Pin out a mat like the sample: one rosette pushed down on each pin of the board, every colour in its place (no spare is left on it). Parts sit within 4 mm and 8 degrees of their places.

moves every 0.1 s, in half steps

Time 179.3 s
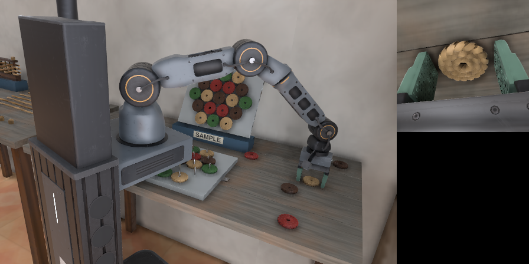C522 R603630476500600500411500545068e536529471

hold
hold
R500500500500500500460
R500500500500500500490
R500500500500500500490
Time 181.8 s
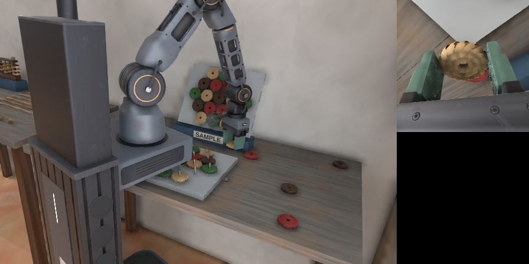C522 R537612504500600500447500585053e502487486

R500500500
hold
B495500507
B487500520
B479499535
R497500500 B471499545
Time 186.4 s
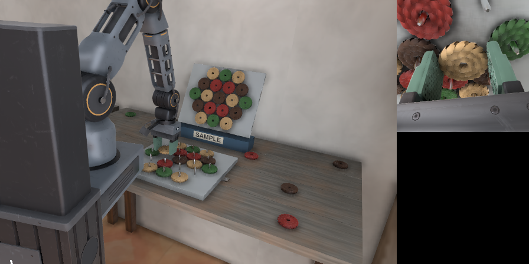C522 R475620499500600500411500546053e459492472

R500518500
hold
hold
hold
R500504500500500500510
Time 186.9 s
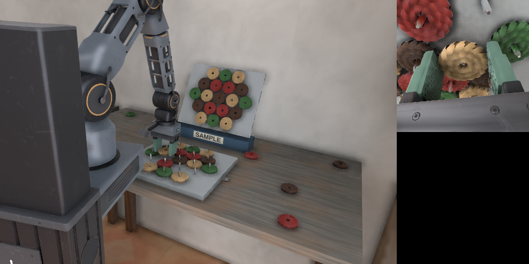C522 R475621499500600500411500546053e460492473

R500502500500500500509
R500500500
hold
hold
R500498500
R500486500
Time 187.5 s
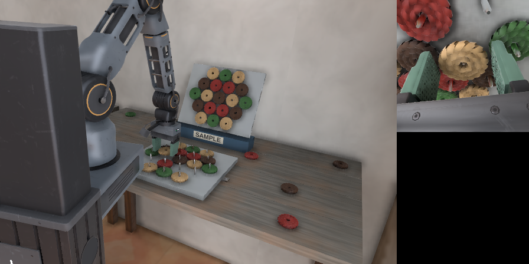C522 R475620499500600500411500546062e460492473

R500476500
R500482500
hold
hold
hold
R500500500500500500476
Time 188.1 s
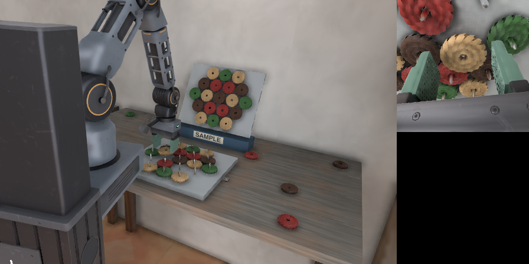C522 R475617499500600500411500546062e458490470

hold
hold
hold
hold
hold
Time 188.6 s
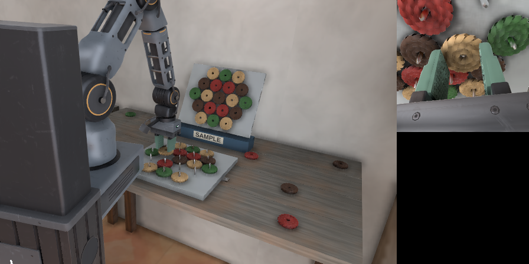C522 R475617499500600500411500546038e458490470

R500502500
R500514500
R500528500
R500532500
R500538500
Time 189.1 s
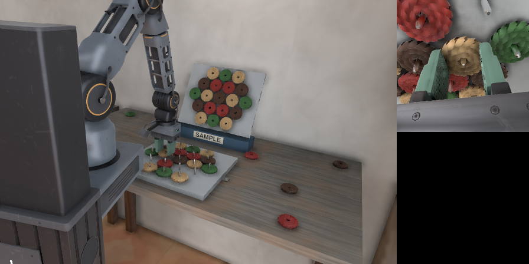C522 R475622499500600501411500546038e460492473

R500536500
R499528498
R499520498
hold
hold
R499488498500500500530
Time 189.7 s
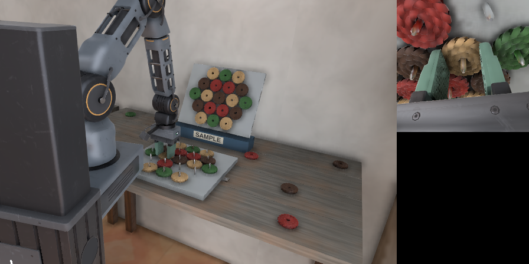C522 R475624499500600500411500546038e461494475

R505458496
R534444488500500500500
R568452475
R589472469
R592488466
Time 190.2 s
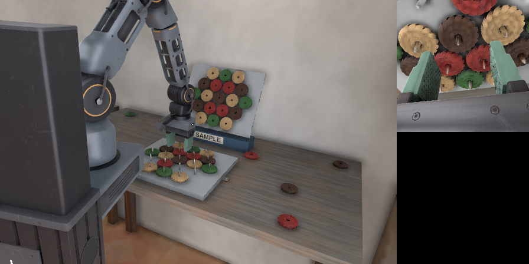C522 R490613494500600501411499546064e463488464

R594496465
R596500465
R596500465
R596500465499498498500
R596502465
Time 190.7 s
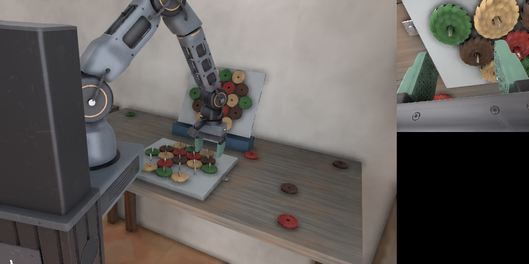C522 R517612484500600501411499545068e476493458

R594502465
R594500465
R594500465
R594500465
R594500465
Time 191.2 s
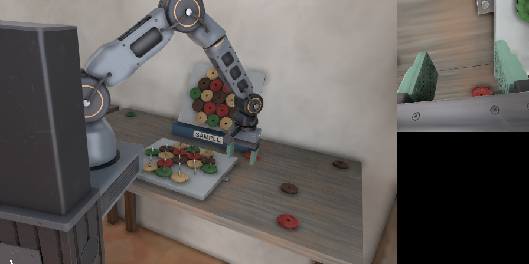C522 R543612475500600501411499545068e488501452

R594500465
R594502465498498499500
R594504465
R592508466
R586524468
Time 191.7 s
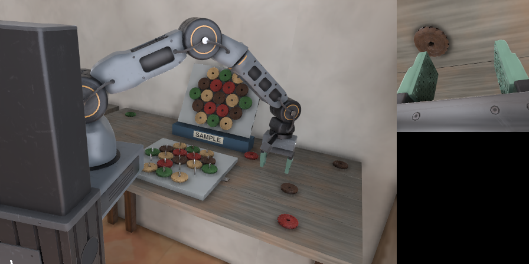C522 R569614466500600500410500544068e500516447

R577542473
R553550482
R528548489
R511528497
R502510499
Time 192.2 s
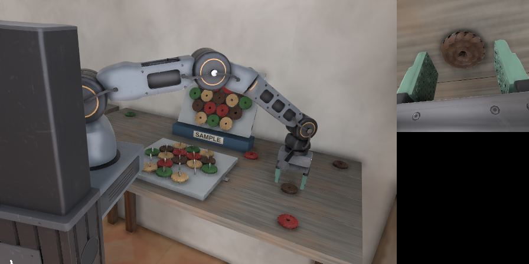C522 R580624462500600500410500544068e508534445

hold
hold
R503514503
R504528505
R501530504
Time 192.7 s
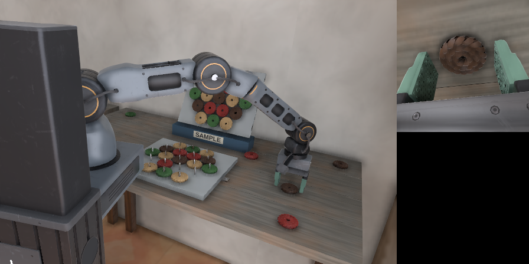C522 R580628462500600500410500544068e508537445

R501520502
R500510500
hold
R500500500
hold
R500500500500500500460
R500500500500500500460
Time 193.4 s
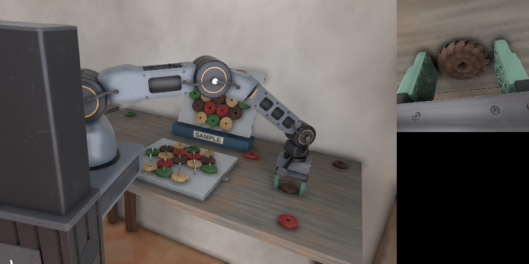C522 R580630463500600500410500544068e508539446

R500500500500500500460
R500500500500500500460
R500500500500500500460
R500500500500500500490
R500496500500500500490
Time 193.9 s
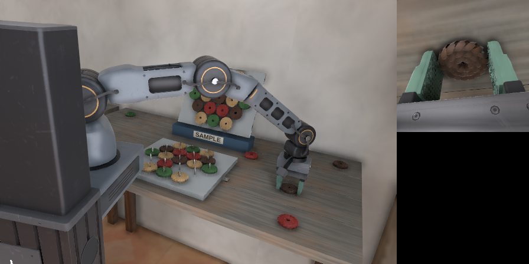C522 R580630462500600500410500544055e508539446

R500478500500500500490
R496456501
R476436503
R452430506
R428442509
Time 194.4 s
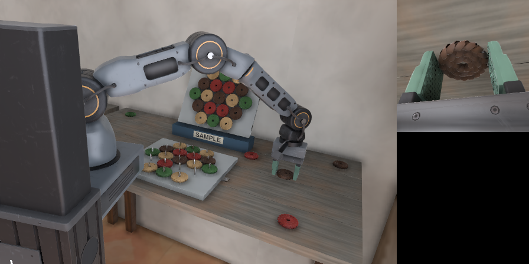C522 R573616463501600500410501544055e504524446

R412464512
R403482512501500502500
R401494511
R401500511
R402502513
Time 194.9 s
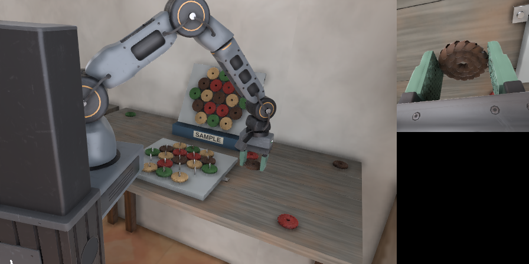C522 R546613466501600500410501544055e492503447

R400500513
R399500512
R401500511
R403500512
R402502513
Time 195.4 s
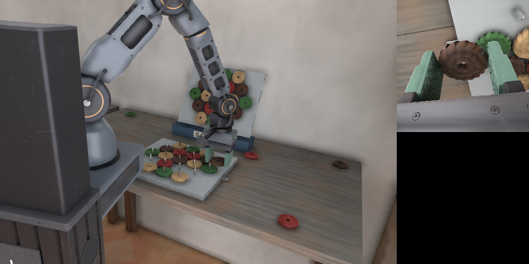C522 R518613469501600500410501544055e479492450

R403504512
R421508509
R443512507
R472508504
hold
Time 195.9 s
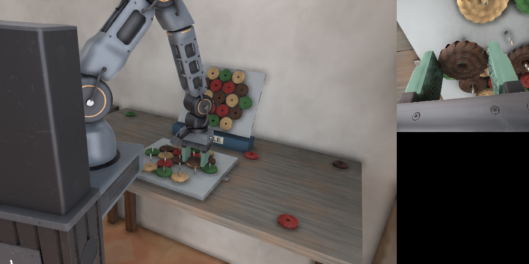C522 R502615471500600500410500544055e473488453

R500500500
hold
R500502500
R500514500
R501524502
R501524502
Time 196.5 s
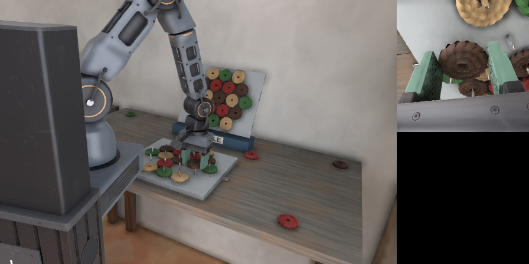C522 R502617471500600500410500544055e475490454

R500518500
R500516500
R500516500
hold
R498508499
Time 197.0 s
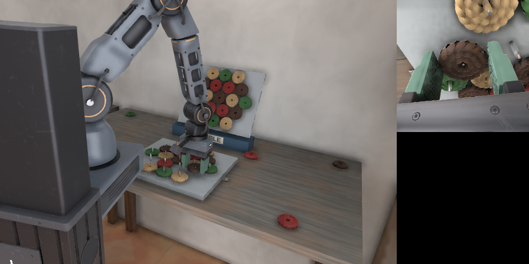C522 R503621471500600500410500544055e477492455

hold
hold
R500504500500500500510
R500502500500500500507
hold
hold
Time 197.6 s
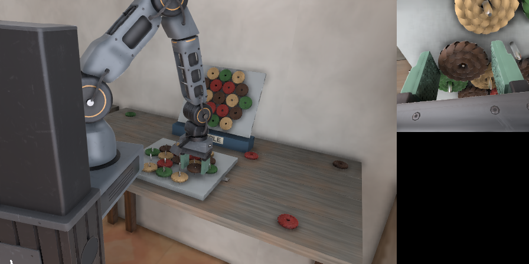C522 R503621471501600500410500544062e477492455

hold
R500496500
R500486500
R500478500
R500482500
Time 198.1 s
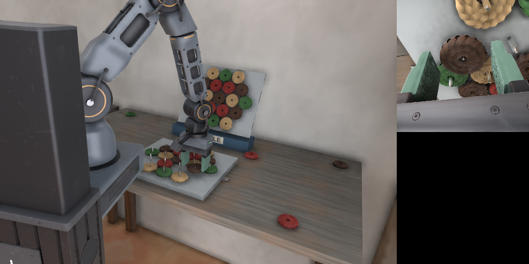C522 R503618471501600500410501544062e475491454

hold
hold
hold
R500500500500500500476
hold
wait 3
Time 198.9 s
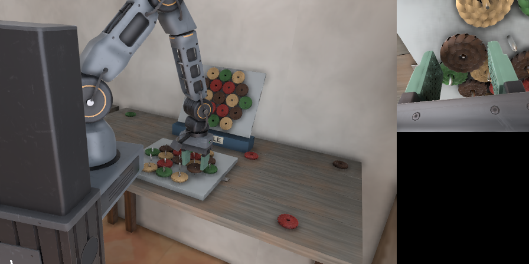C522 R503618471501600500410500544050e475490454

hold
hold
hold
R500508500
R500518500
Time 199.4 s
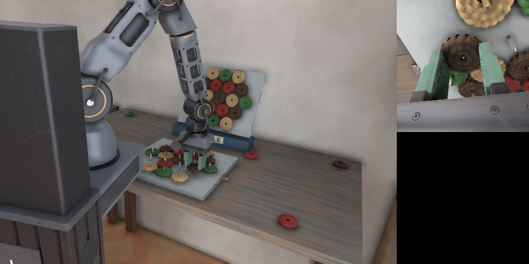C522 R503619471501600500410500544038e475491454

R500526500
R499530498
R499532498
R500526500
R498518501
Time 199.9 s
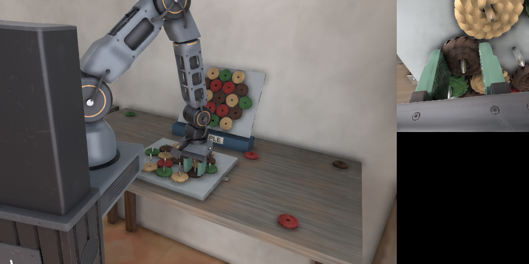C522 R503624471501600500410500544038e479494456

hold
hold
R499486498500500500530
R505458494
R530444474
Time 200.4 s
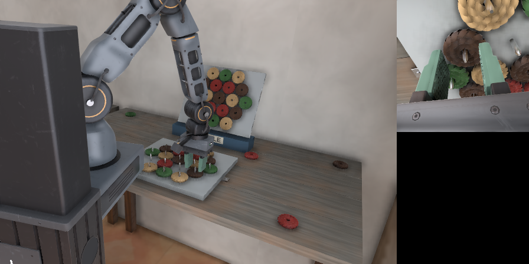C522 R504618470500600500410500544038e476491454

R558452451
R578472439
R583488435
R582498433
R582500432
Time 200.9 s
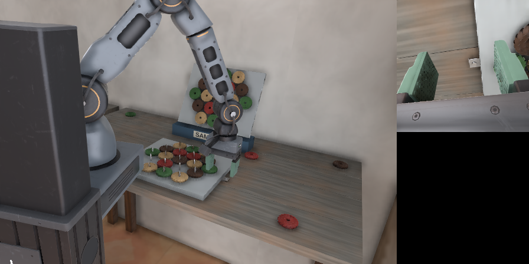C522 R525613453500600501410500544068e481491442

R584500431
R584502433
R582502433
R582502433
R582502433
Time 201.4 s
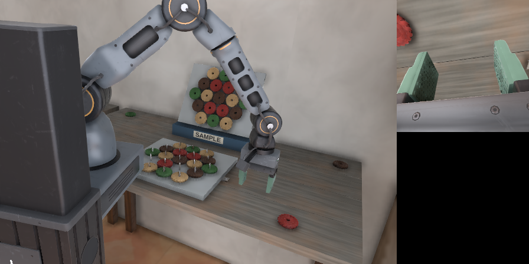C522 R548613435500600501410499544068e491499432

R582506433
R577524437498500499500
R569542444
R547550463
R525548480
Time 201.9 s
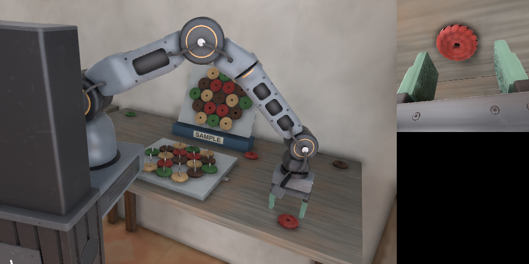C522 R566622421500600500410500544068e502515424

R510530493
hold
hold
hold
R502516501
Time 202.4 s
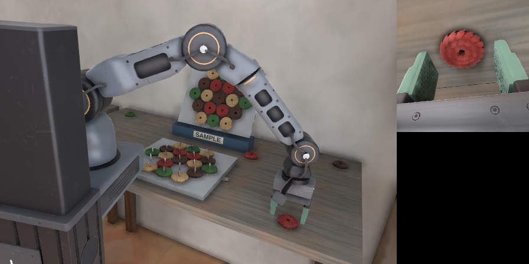C522 R567624420501600500410501544068e504518424

R504532501
R502530501
R501520502
hold
R500502500
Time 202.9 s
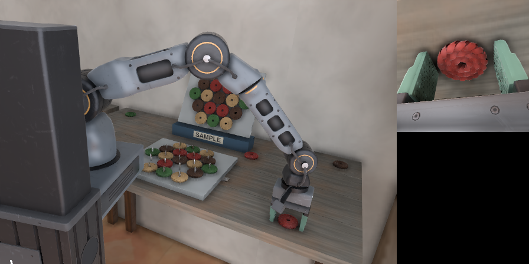C522 R567630420500600500410500544068e506523424

hold
hold
R500500500500500500460
R500500500500500500460
R500500500500500500460
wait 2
R500500500500500500460
R500500500500500500490
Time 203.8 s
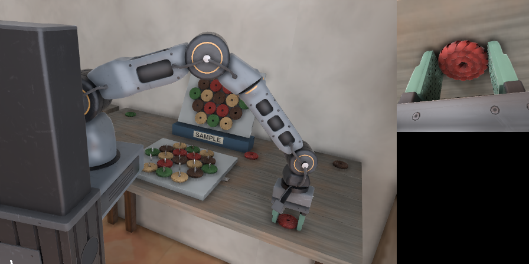C522 R567630420500600500410500544054e506523424

R500500500500500500490
R500488500500500500490
R500468500
R488446508
R468428524
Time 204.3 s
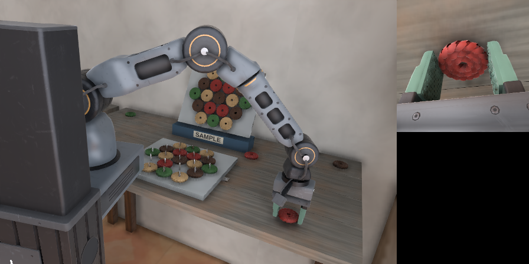C522 R566624421501600500410501544054e503517424

R446430541
R429454555
R418478562
R413492566
R413498566
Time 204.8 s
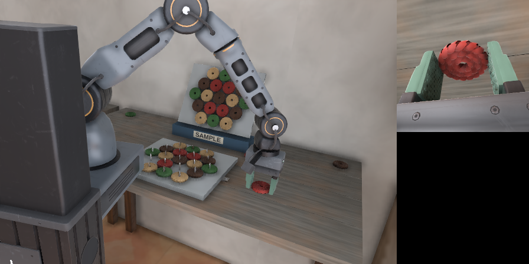C522 R547613435501600500410501544054e491499432

R413500566
R414500568
R414500568
R413500566
R413500566502500501500
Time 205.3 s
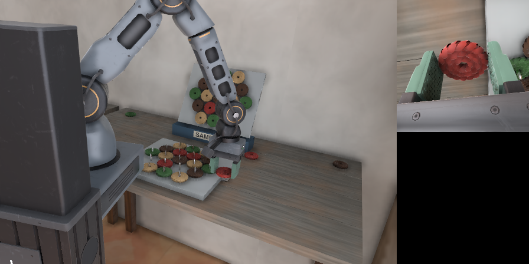C522 R522613453501600499410501544054e480490442

R413500566
R413500566
R414502568
R414504568
R424508558
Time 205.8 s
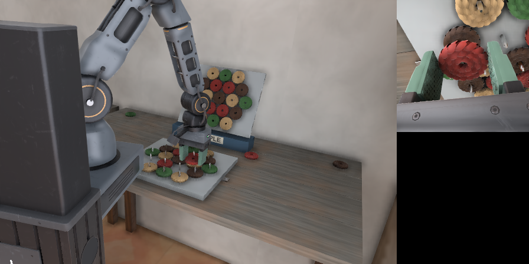C522 R498613471501600500410501544054e469486452

R441512547
R464512532
R485506513
R497502503
hold
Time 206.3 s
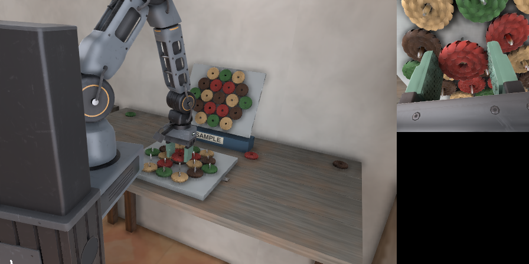C522 R489615478500600500410500544054e466486457

hold
hold
R502512499
R502524499
R500524500
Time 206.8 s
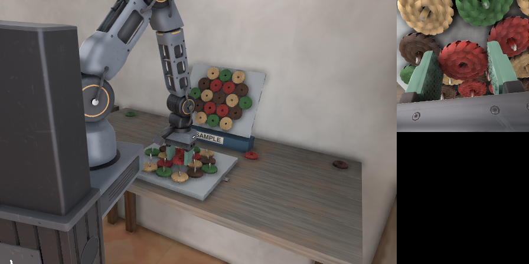C522 R489618478500600500410500544054e468488459

R500518500
R500516500
R500516500
R500516500
hold
hold
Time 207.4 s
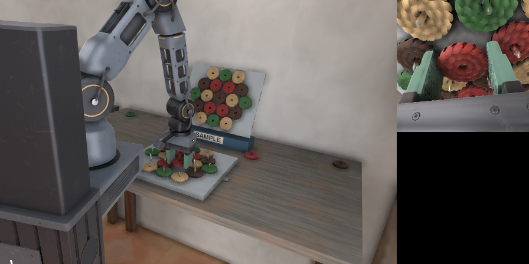C522 R489621478501600500410500544053e470490461

R500504500500500500510
R500502500500500500509
R500500500
hold
hold
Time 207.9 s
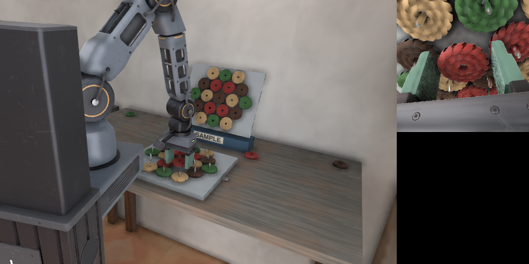C522 R489621478501600500410500544062e470490461

R500496500
R500484500
R500472500
R500480500
hold
